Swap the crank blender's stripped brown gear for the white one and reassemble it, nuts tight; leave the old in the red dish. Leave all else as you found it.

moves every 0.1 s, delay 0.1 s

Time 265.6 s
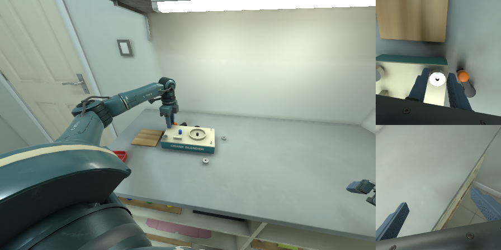C534 R605573279557571542559500419110e622540199 L475595392500600500522500598032e423548338 E539534

L499500500499438500500
L500500501499439500500
L500500500500438500500
L500500500500439500500
L500500500500439500500e499497500
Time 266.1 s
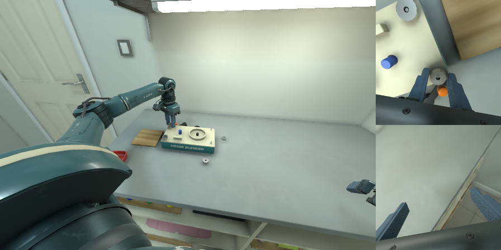C534 R605573279557571542559500419110e622540199 L475595391500600500422500562032e423549338 E539534

L500500500499439500500
L500499500499438500500
L500500500499439500500
L500500500500438500500
L500500500500438500500
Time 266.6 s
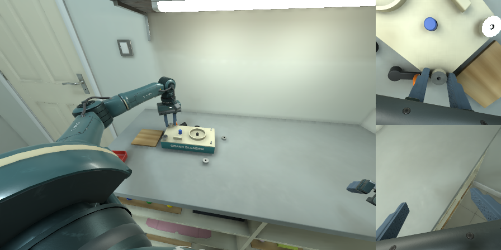C534 R605573279557571542559500419110e622540199 L475595392500600500410500457032e423549338 E539534

L500500500500438500500
L500500500499439500500
L500500500499439500500
L500500500500443500468
L500500500500463500500
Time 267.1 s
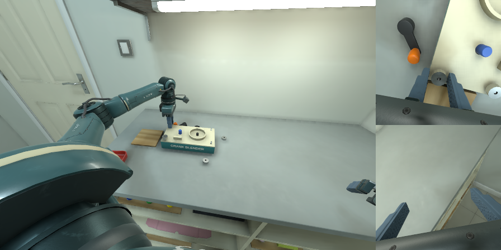C534 R605573279557571542559500419110e622540199 L475595392500600500500500400032e424550338 E539534

hold
hold
L500500501500504500500
L500500501500525500500
L500500501500548500500
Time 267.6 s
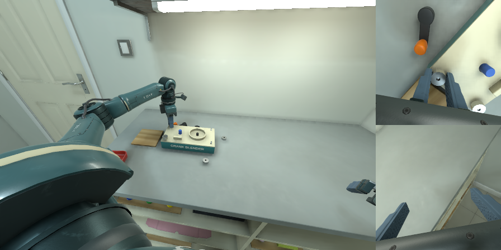C534 R605573279557571542559500419110e622540199 L475595391500600500531500405024e424550338 E539534

L500500501500560500500
L500500501501562500500
L500500501501563500500e499496500
L500500501501563500500
L500500501501562500500
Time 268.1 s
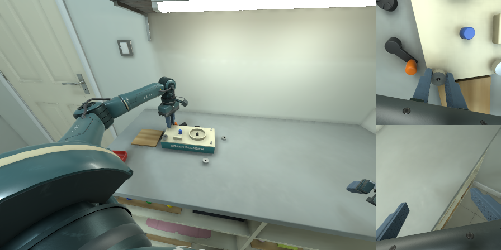C534 R605573279557571542559500419110e622540199 L475595391500600500437500423024e424550338 E539534

L500500501501563500500
L500500501501562499500
L500500501501562499500
L500500501501561499500
L500500501501561499500
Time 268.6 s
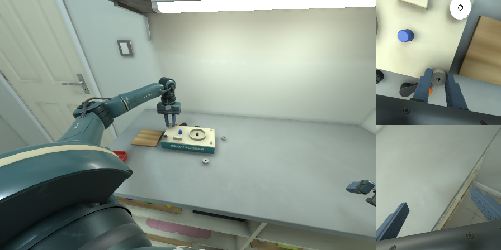C534 R605574279557571542559500419110e622540199 L475595391499600499403500524024e423549338 E539534

L501500501501561499500
L501500501501562499500
L501500501501562499500
L501500501501562499500e499497500
L501500501501561500500
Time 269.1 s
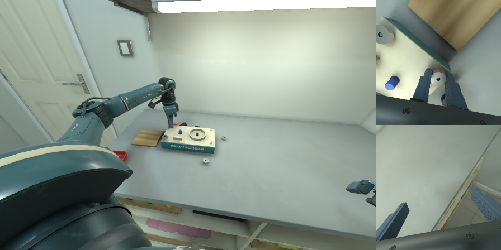C534 R605574279557571542559500419110e622540199 L475595391500600500480500598024e423549338 E539534

L501500501501561500500
L501500501501562500500
L501500501501562499500
L501500501501561499500
L501500501501557499500
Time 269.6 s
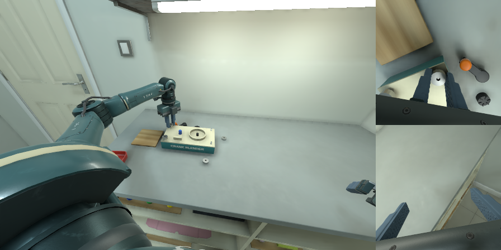C534 R605574279557571542559500419110e622540199 L475595391499600499572501569024e423548338 E539534

L501500500501537499500
L500500500501515499500
hold
hold
L500500500500499500510
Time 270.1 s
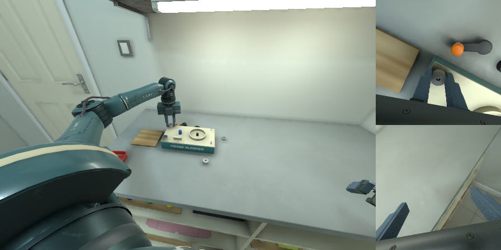C534 R605574279557571542559500419110e622540199 L475595391500600500600500510024e423548338 E539534

L500500500500499500508
hold
hold
L500501500500496499500
L500500500500476499500
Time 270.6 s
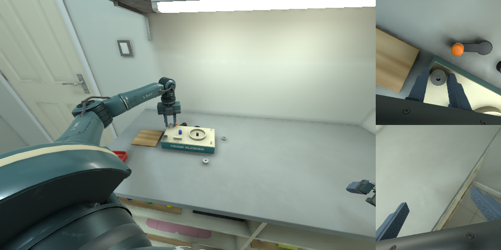C534 R605574279557571542559500419110e622540199 L475595391500600500599500511032e423548338 E539534

L500500500500453500500
L500500500500441500500e499497500
L501500500499439500500
L500499500499438500500
L500500500500438500500
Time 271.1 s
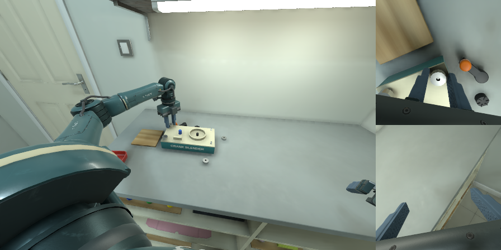C534 R605573279557571542559500419110e622540199 L475595391500600500562500578032e423548338 E539534

L500500500500439500500
L500500500500438500500
L500500500499439500500
L500500500499438500500
L500500500500438500500
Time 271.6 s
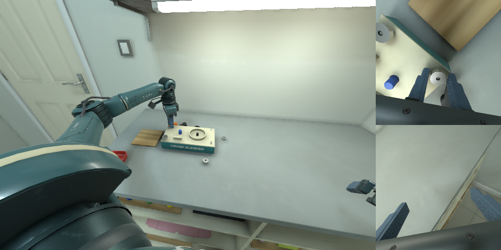C534 R605573279557571542559500419110e622540199 L475595391500600500457500590032e423549338 E539534

L500500500500438500500
L500500500500438500500
L500500500500439500500
L500500500500439500500e499497500
L500500500499439499500
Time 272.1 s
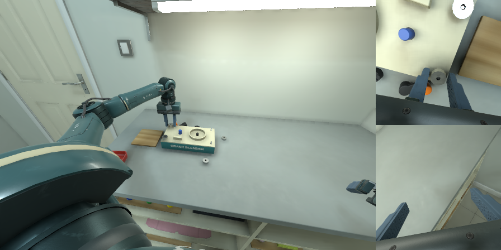C534 R605573279557571542559500419110e622540199 L475595391500600500400500499032e423550338 E539534

L500499500499439499500
L500500500499439500500
L500500500499439500500
L500500500500438500500
L500500500500438500500
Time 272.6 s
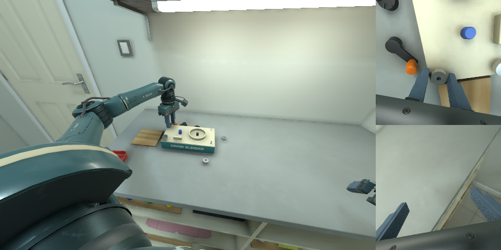C534 R605573279557571542559500419110e622539199 L475595391500600500457500410032e423549338 E539534

L500500500499442500468
L500500500499463500500
hold
hold
L500500501500504500500
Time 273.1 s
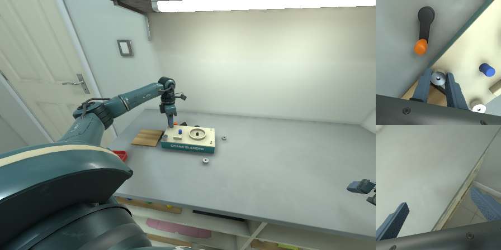C534 R605573279557571542559500419110e622539199 L475595391500600500532500405025e423550338 E539534

L500500501500525500500
L500500501501548500500
L500500501501559500500
L500500501501562500500
L500500501501562500500
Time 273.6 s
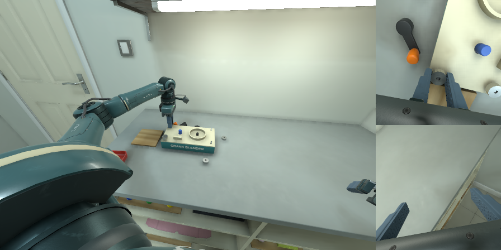C534 R605573279557571542559500419110e622539199 L475595391500600499476499403025e424550338 E539534

L500500501501561500500
L500500501501561499500
L500500501501561499500e497494499
L500500501502561499500
L500500501502561499500
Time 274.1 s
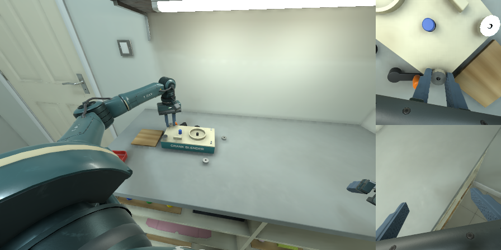C534 R605573279557571542559500419110e622539199 L475595391499600499402499480025e424549338 E539534

L500500501501561499500
L500500501501562500500
L500500501501562500500
L500500501501562500500
L500500501501562500500
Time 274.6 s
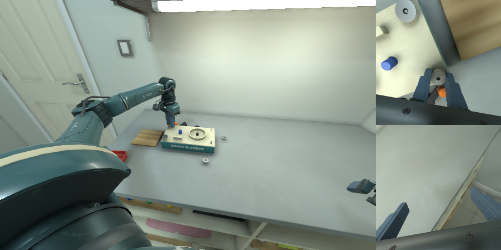C534 R605573279557571542559500419110e622539199 L475595391500600500439500579025e423548338 E539534

L500500501501561500500
L500500501501561500500
L500500501501561500500
L500500501501562500500
L500500501501561499500
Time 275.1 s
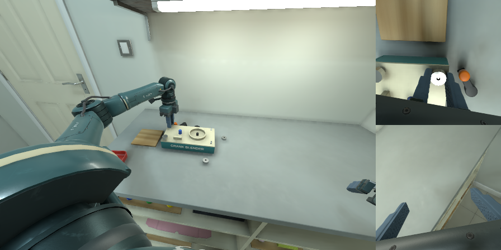C534 R605573279557571542559500419110e622539199 L475595391500600499545501589025e423548338 E539534

L500500501501561499500
L500500501501557499510
L500500501501537500507
L500500500501514500500
hold
